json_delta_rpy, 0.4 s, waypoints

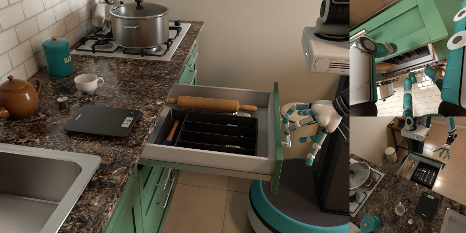R 216 503 153, 71 -8 -70, 70 20 69, 71, tips 0 -43 145, 109 -35 133, 26 35 145, -26 35 145, -112 -36 130. Camera 376 1493 788, 19 -83 -52, -98 -22 -1

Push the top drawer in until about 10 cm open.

{"arm": {"position": {"x": -36.8, "y": 13.6, "z": -71.0}, "rotation": {"roll": 8.1, "pitch": -7.0, "yaw": -1.9}, "grip": 0.51, "thumb": {"thumb_x": 0.0, "thumb_y": -4.3, "thumb_z": 1.4}, "index": {"index_x": 4.4, "index_y": -1.3, "index_z": -4.4}, "middle": {"middle_x": 2.3, "middle_y": 3.4, "middle_z": 1.3}, "ring": {"ring_x": -2.3, "ring_y": 3.4, "ring_z": 1.3}, "little": {"little_x": -1.8, "little_y": -0.6, "little_z": -1.9}}}
